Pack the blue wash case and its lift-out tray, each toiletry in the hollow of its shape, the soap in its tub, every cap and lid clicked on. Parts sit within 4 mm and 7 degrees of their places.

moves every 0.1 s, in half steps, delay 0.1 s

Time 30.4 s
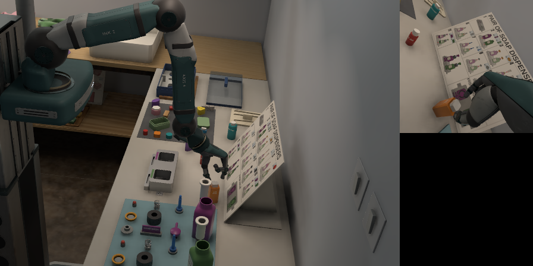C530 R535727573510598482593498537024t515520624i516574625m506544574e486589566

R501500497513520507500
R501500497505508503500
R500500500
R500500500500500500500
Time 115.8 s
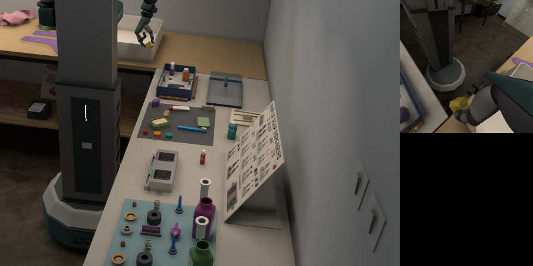C530 R454718852549586482413545480018t515524624i515568626m507545563e435581837

R536500468505562482500
R534500468507562483500
R534500467505562484500
R534500467506562486500
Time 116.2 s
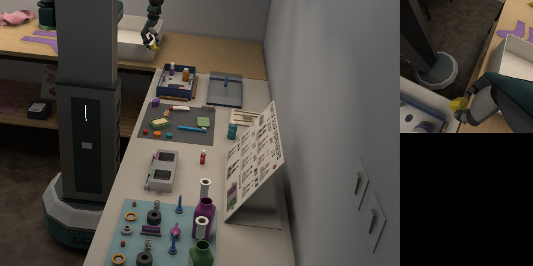C530 R462717845547580464420556521018t515524624i515568626m507545563e442579832

R534500467506564486500
R532500467507564487500
R531500463507564487500
R531500463509562487500
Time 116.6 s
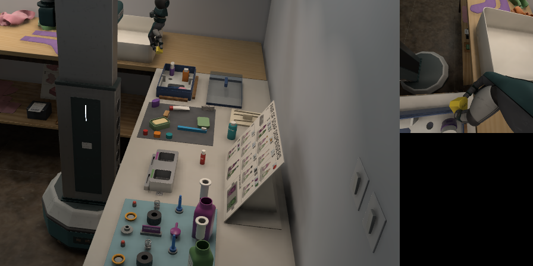C530 R468717837533578447445561557018t515524624i515568626m507545563e449577826

R528500462509562489500
R528498462507564489500
R528498462508564491500
R525498459508562491500
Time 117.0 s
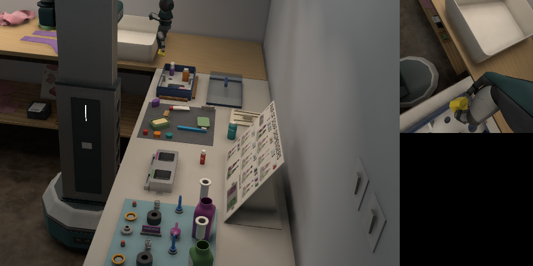C530 R474717828512580441483560578018t515524624i515568626m507545563e455575819

R524498457510562491500
R524498457510564491500
R522498457510564493500
R522498456510562493500
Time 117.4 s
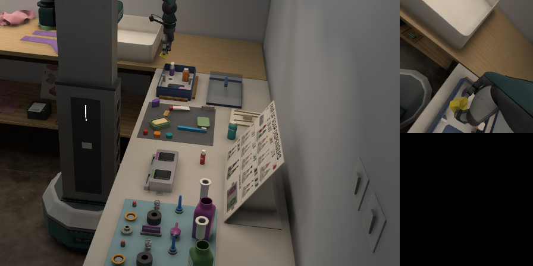C530 R478717819490584446526554580018t515524624i515568626m507545563e460573811

R519500454512562492500
R519500452512564492500
R516498451512562492500
R514498450514562491500
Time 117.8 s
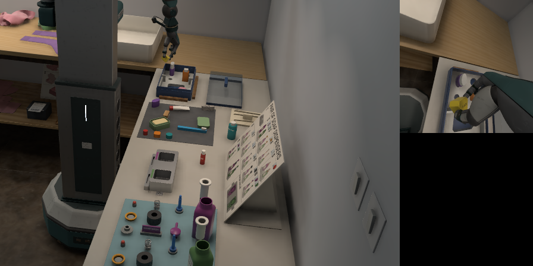C530 R482717810473589463563545563018t515524624i515568626m507545563e464571802

R513498448514564491500
R511498448515562493500
R509500449515562493500
R507500448516562491500
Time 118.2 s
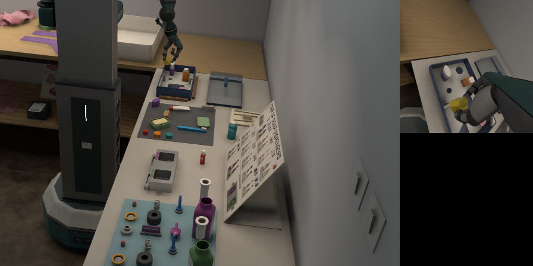C530 R484717801466593488588536531018t515524624i515568626m507545563e468570793

R504500446518562490500
R502500447518560490500
R500500448518560490500
R499500448520560492500
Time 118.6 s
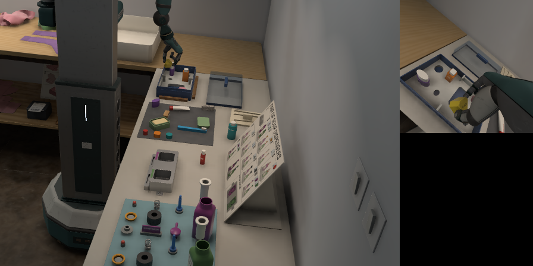C530 R485717792473595515596528492018t515524624i515568626m507545563e471571784

R496502447520562490500
R494502447522560489500
R494506447522560489500
R490514449522560489500
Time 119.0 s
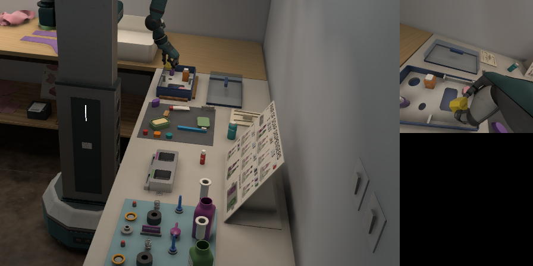C530 R485717782493592538585526454018t515524624i515568626m507545563e474574774

R489538451523558487500
R488562455521554487500
R491576463517542488500
R492576473512530492500
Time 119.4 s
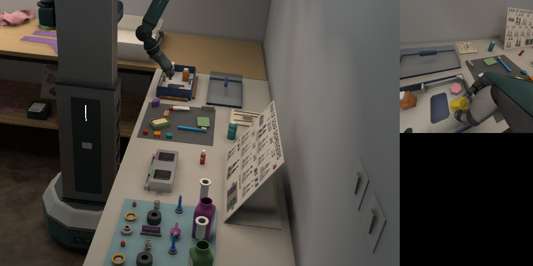C530 R484726773519584551563530428018t515524624i515568626m507545563e482589765

R495560485507516496500
R498538492501506497500
R499518496
R497514499
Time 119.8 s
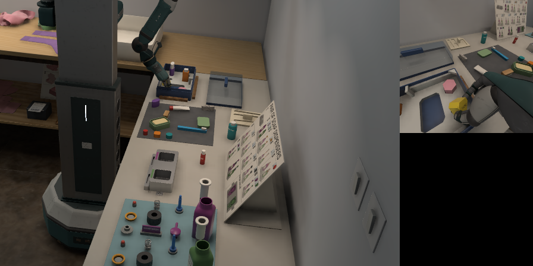C530 R484736771528581552557530423019t514521625i517565625m507545563e485606761

hold
hold
R497510505
hold
hold
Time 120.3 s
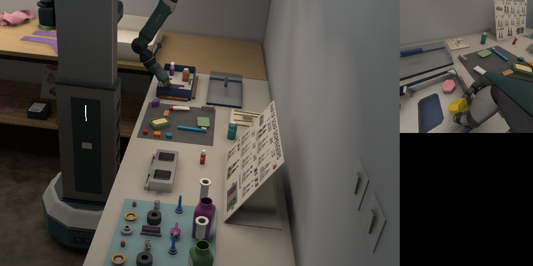C530 R484737770528581551557529423020t514518625i517562625m507545563e485607760

R497494505
R497476505
R501452504
R501440504t502513497i502488496
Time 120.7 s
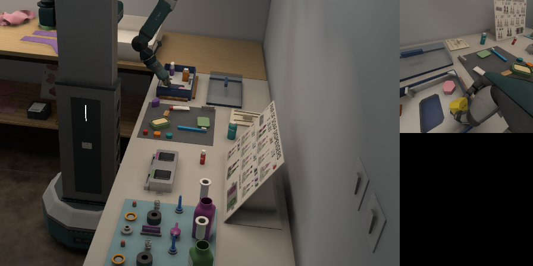C530 R483733770527581552556530423019t514522625i515567625m507545563e485604760

R499456504
R501478504
hold
hold
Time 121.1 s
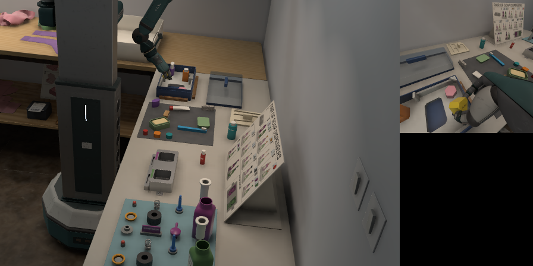C530 R484725770527581552556531423019t514521624i516566625m507545563e483594761

hold
Rt500513498
R500500500 B501500501
B507500500
B514500499
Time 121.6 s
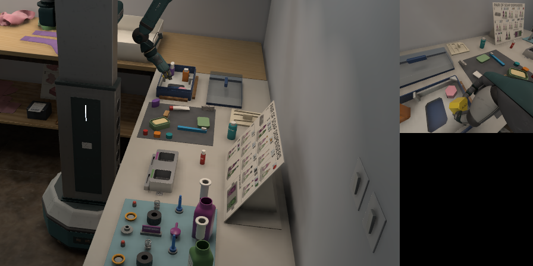C530 R484725771527581552556531423019t513521625i516566625m507545563e483593762

B516500499
B510500499
hold
hold
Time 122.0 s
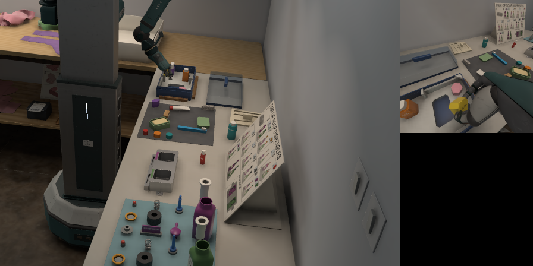C530 R484725777527581552556530423019t513521625i516566625m507545563e483593767

R499500498
hold
hold
hold
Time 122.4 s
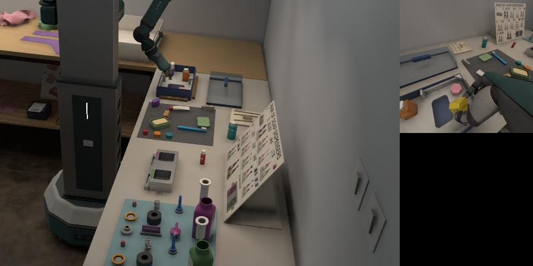C530 R484725776527581552556531423019t513521625i516566625m507545563e483594766

R497510490501506496500
R492524481503512491500
R490544474505518488500
R489556472505518488500
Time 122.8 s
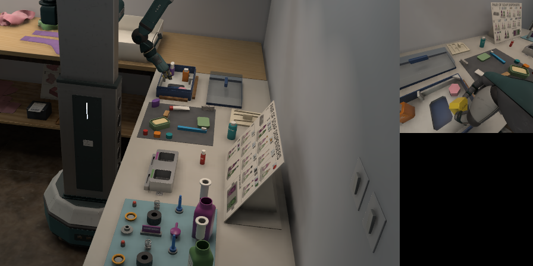C530 R483728774532580552554530421019t513521625i516566625m507545563e484598764

R492548481503512491500
R498530492
R499516496
Rt502517497i500492498
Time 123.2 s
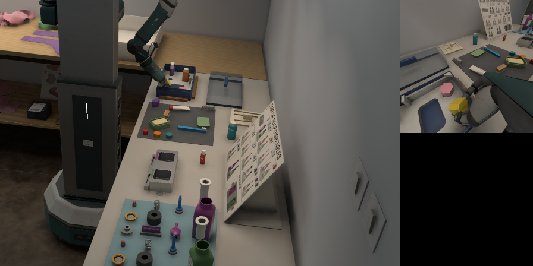C530 R483736770542576550549528417020t512519625i517563624m507545563e486613760

Rt504519496
hold
hold
hold
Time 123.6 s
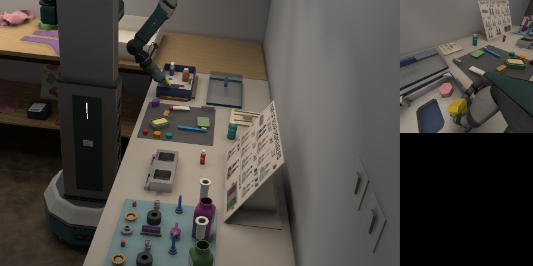C530 R483737770542576549549527417021t512516625i518560624m507545563e486613759

hold
R499494503
R499476503
R501452502
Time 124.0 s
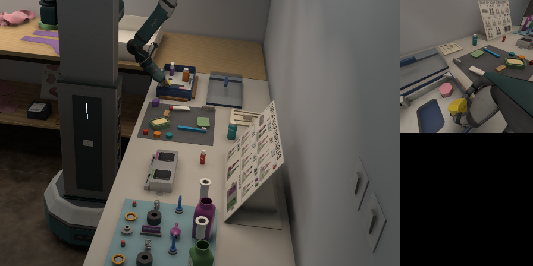C530 R482735770542576549549527417020t513519624i517564625m507545563e486613759

R501438502t502514498i501489497
R501454502
R501480502
R503494501t500513498i501487496
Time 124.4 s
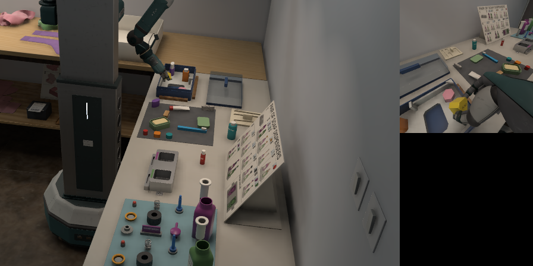C530 R483726770541576550548528417019t514521624i516566625m507545563e484601760

hold
hold
hold
B501500500
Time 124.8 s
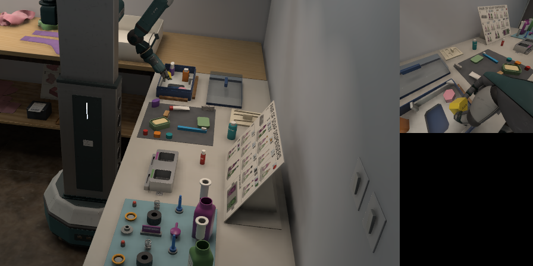C530 R483725770541576550548528417019t513521625i516566625m507545563e484600760

R500500500500500500500 B507500500
B516500500
B519500500
B512500500
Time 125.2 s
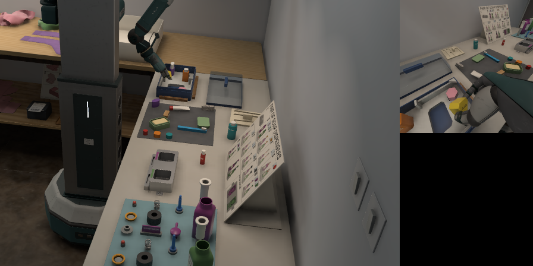C530 R483725774541576550548528417019t513521625i516566625m507545563e484600763

hold
Rt500513497i502487496
hold
hold
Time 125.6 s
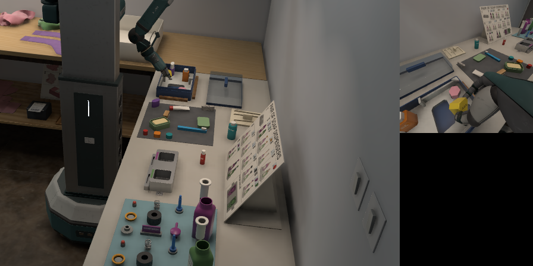C530 R483725775541576550548528417019t512521625i516565625m507545563e484600766

hold
hold
R495510485499506496500
R494524473498510492500
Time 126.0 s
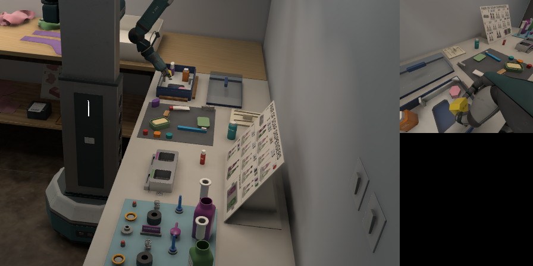C530 R483725776542576550548528417019t511521624i516565625m507545563e485600766

R493544471498510492500
R494556475498508494500
R496548487499506496500
R498530494
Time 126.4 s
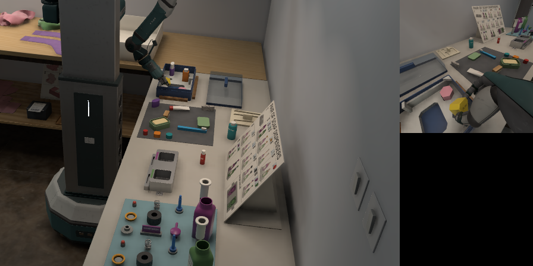C530 R482735770549574546544525414019t511521624i516565625m507545563e485613760

R497516499
hold
Rt506519497i499494498
hold
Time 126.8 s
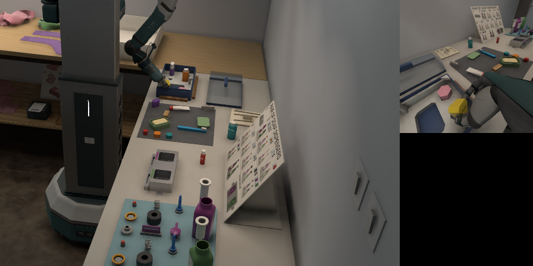C530 R482736769550574545544523413021t510517624i518560623m507545563e485617759

hold
hold
hold
R499504503
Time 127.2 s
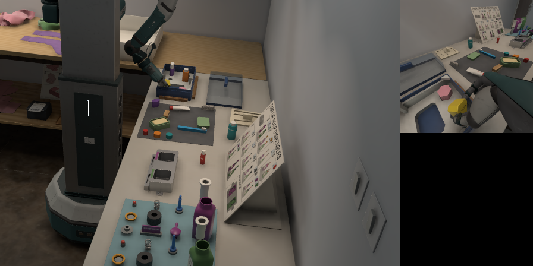C530 R482736769550574545544523413021t513517625i518561623m507545563e485617759

R499494503
R499476503
R498456501
R500448500t502514497i502488497
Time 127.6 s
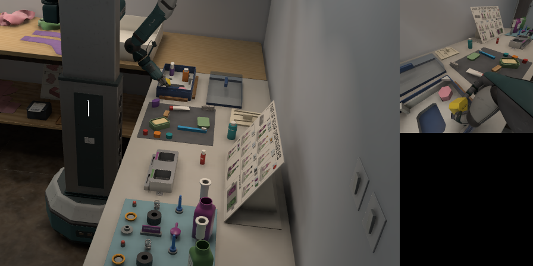C530 R482733769549574545543524413019t514521624i516566625m507545563e485614759

R501452502
R501468502t501512498i502487497
R501482502
hold
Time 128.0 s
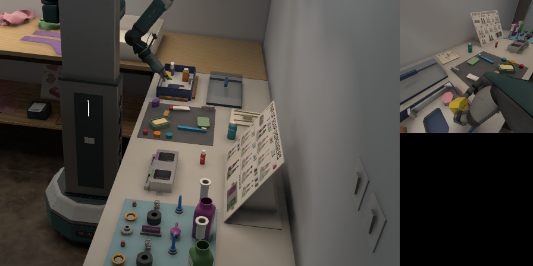C530 R482724769549574545543524413019t514521624i516566625m507545563e484604759

Rt500513498i501487496
hold
hold
hold
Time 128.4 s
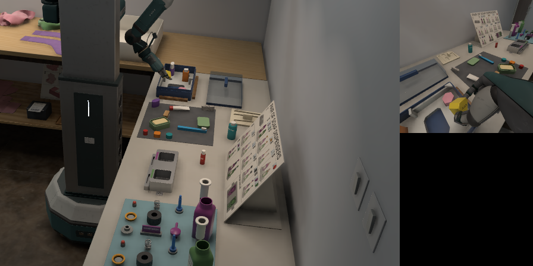C530 R482724770549574545543524413019t513521625i516565625m507545563e484603760

hold
hold
B497500500
B488500500
Rt500513497 B475500500
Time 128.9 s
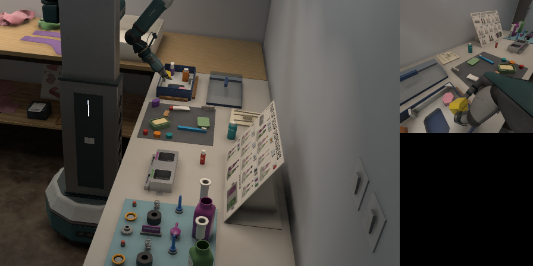C530 R482724769549574545543524413019t513521625i515565625m507545563e484603759

B461500500
B451500499
B443500499
B439500499
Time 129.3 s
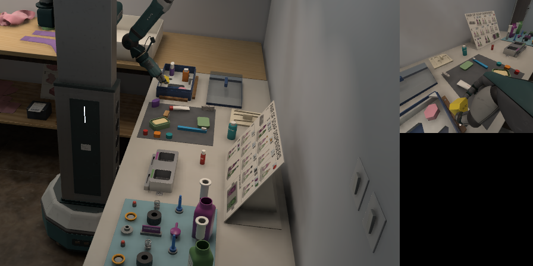C530 R481724751549574545543524413019t511521624i516565625m507545563e483603744

B437500500
B439500500
B444500500
B453500499
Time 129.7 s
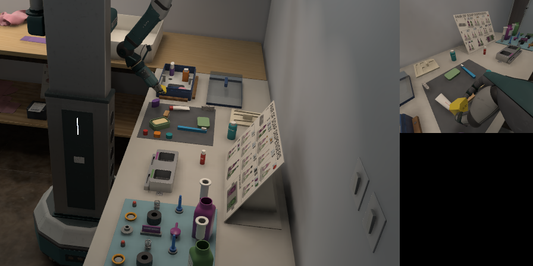C530 R479724725549574545543525413019t511521624i516565625m507545563e480603718

B463500499
B475500500
R501500502 B489500500
B498500493
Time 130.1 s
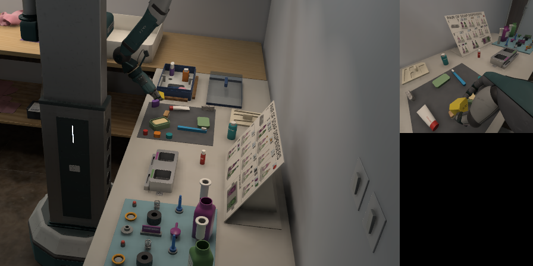C530 R478724710549574546543525413019t511521624i516565625m507545563e479603701

B501500480
B501500464
B500500451
R499500498 B500500440
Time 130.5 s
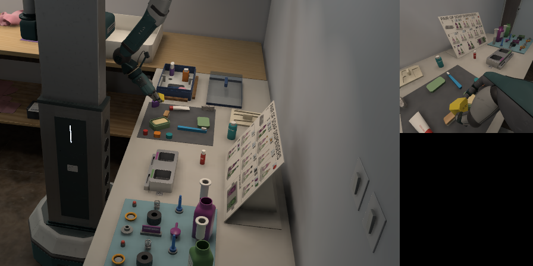C530 R478724705553574542536524410019t511521624i516565625m507545563e479603696

B500500432
B500500427
Rt500513498i502487496 B500500428
B500500431
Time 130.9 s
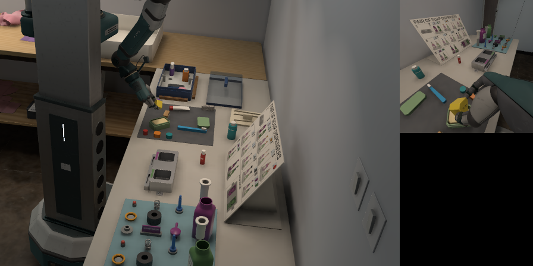C530 R476724688560574530517524405019t511521624i516565625m507545563e475603680

R500498500 B500500437
B500500446
B500500459
B500500474
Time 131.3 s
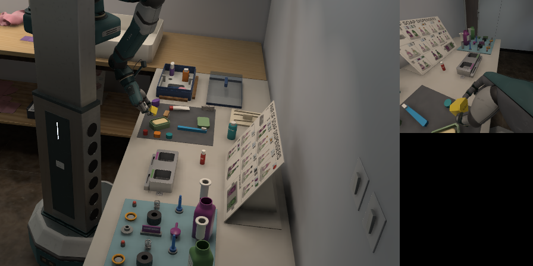C530 R471724674564574519500524403019t509521624i516565625m507545563e469603666

Rt503513498i502487496
R501500502
hold
hold
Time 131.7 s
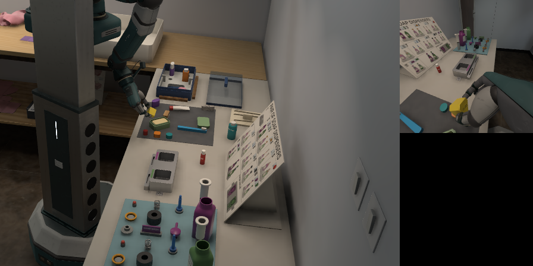C530 R470724672565574517497524403019t510520624i516565625m507545563e467603662

hold
R510500499499494503500
R527498498495486504500
R558498497488472510500
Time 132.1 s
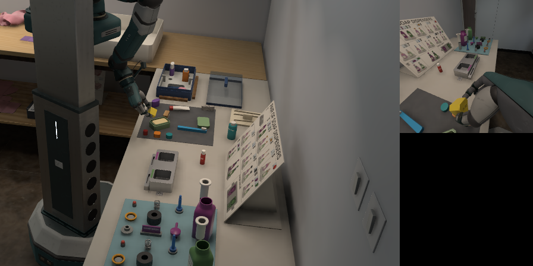C530 R472724672563575518500523403019t510520624i516565625m507545563e467602663

R585498497482456516500
R601496502476446518500
R606496511474444517500t504513498
R605496520474444517500
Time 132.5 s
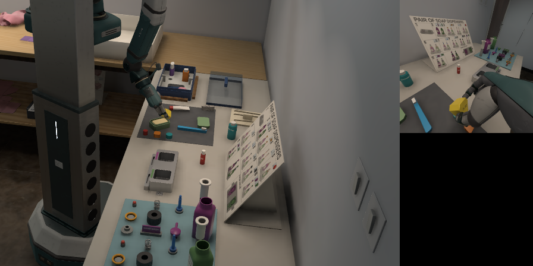C530 R489724672547585524530511405019t510520624i516565625m507545563e471594672

R603496529471442515500
R596496539471442515500
R588496548473444513500
R578496555472444511500
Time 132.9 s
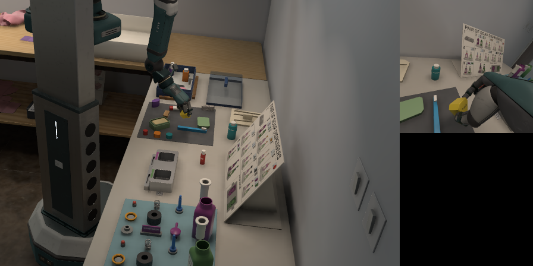C530 R510724679527594521566498425020t512520624i516565624m507545563e476588684

R570496562470444511500
R557498570469442509500
R546498576469444509500
R536500581471444507500
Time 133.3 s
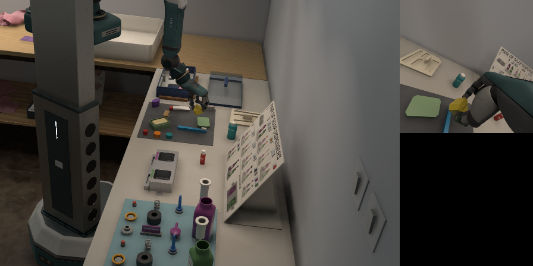C530 R523723691512599507592491461020t512520624i516565624m507545563e480587696

R526500584470444505500
R512500586470444505500
R502502587470442503500
R493514586469442501500
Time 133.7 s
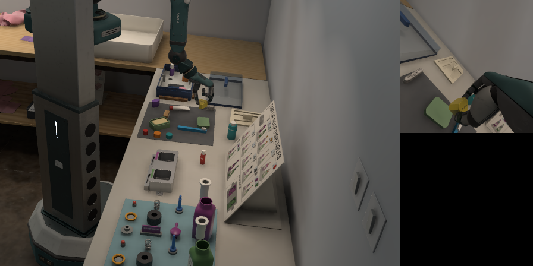C530 R527723708509599488600492504020t512520625i516565624m507545563e483586709

R486530584469444501500
R482554577473450500500
R481574567477456499500
R483574547483470499500
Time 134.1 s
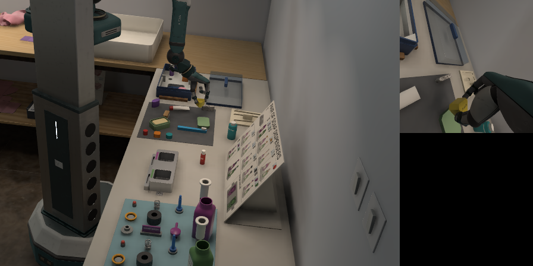C530 R525732723517594471590497543020t512520625i516565624m507545563e486592721

R489560526491484499500
R495536512497494499500
R498518507500498500500
hold
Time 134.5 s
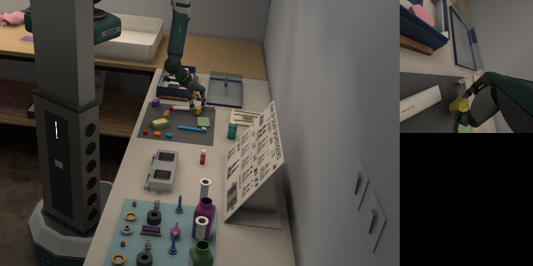C530 R523743728521592467585500553020t512520625i516565624m507545563e488604726

hold
hold
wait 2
R500502500t502513498i501489497
R499506498t502512498i501490497
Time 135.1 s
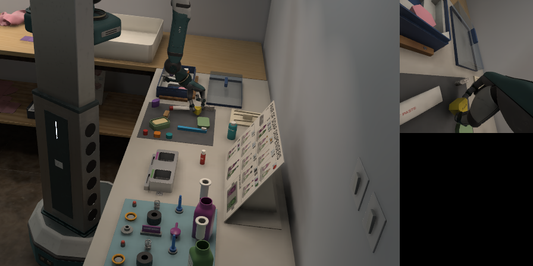C530 R523743728521592468585500553020t512520625i516565624m507545563e488605726

R499510498i501491497
R500512500t502511499i501491498
R500510500
R500506500i501492498
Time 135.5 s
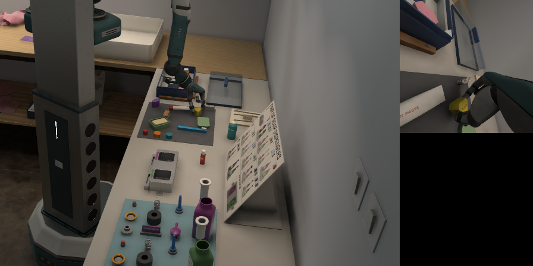C530 R523745728521592468585500553020t512520625i516565625m507545563e489607726

R502502499505506503500
R501502497511514507500
R503500497523530512500t502510498
R505500494534544515500i500492498
